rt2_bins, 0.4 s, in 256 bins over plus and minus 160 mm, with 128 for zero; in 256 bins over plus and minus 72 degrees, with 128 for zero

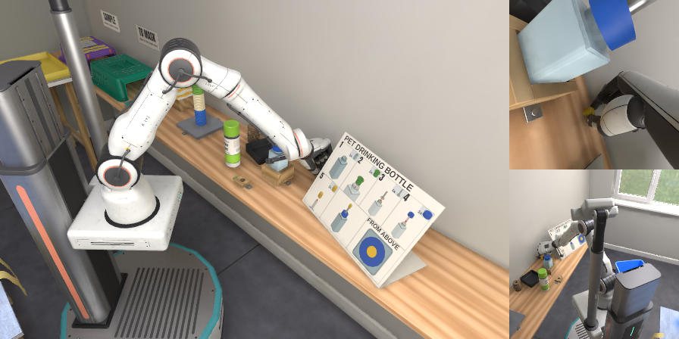R 690 242 24, 45 5 -89, 18 97 15, 0, tips 22 66 174, 25 102 177, 2 60 96, -14 58 86, -30 58 78. Base. Camera 467 -821 838, -2 80 -60, 100 2 0

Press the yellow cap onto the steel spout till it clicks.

0 128 128 128 128 128 128 255 127 126 129 126 130 128 131 131 129 128 129 127 127 128 127 128 128 128
